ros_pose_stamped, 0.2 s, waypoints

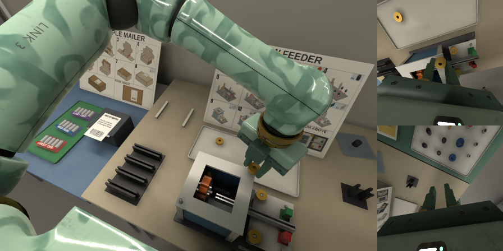R 377 -459 1061, 0 0 -100, -78 -62 0, 22. L 372 -30 1007, -1 1 -100, -50 -87 -1, 25. Base. Camera 132 30 1385, 59 26 -76, 39 -92 0
right_pose: {position: {x: 0.3765, y: -0.4591, z: 1.0605}, orientation: {x: 0.901, y: -0.434, z: -0.001, w: 0.002}}
right_gripper: {position: 0.0218}
left_pose: {position: {x: 0.3721, y: -0.0299, z: 1.0066}, orientation: {x: -0.966, y: 0.258, z: 0.008, w: 0.005}}
left_gripper: {position: 0.0250}
base: {forward: 0.0000, left: 0.0000, turn_left: 0.000}

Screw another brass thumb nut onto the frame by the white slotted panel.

right_pose: {position: {x: 0.3763, y: -0.4590, z: 1.0606}, orientation: {x: 0.901, y: -0.434, z: 0.003, w: 0.001}}
left_pose: {position: {x: 0.3714, y: -0.0298, z: 1.0010}, orientation: {x: -0.966, y: 0.258, z: 0.007, w: 0.005}}
left_gripper: {position: 0.0000}
base: {forward: 0.0003, left: -0.0003, turn_left: 0.000}
